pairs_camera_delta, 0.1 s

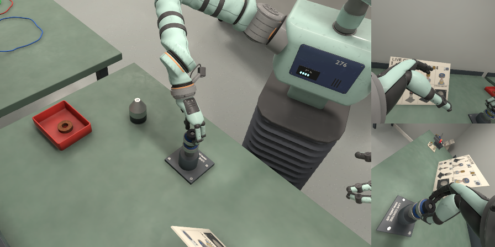R 18 27 845, -10 65 75, 45 71 -55, 38, tips 12 14 104, 20 64 105, 5 65 105. L 314 90 564, -79 2 62, 50 -57 65, 81, tips 13 10 103, 18 -89 104, 3 -89 105. Base. Camera 806, 8 -65 -75

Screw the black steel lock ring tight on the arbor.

R: position x=+1 y=+1 z=-1 rotation rx=+2.1 ry=-15.1 rz=-18.7 grip=+1 thumb thumb_x=+0 thumb_y=+0 thumb_z=+0 middle middle_x=+0 middle_y=+0 middle_z=+0 | L: position x=+0 y=+0 z=+0 rotation rx=+0.0 ry=+0.0 rz=+0.1
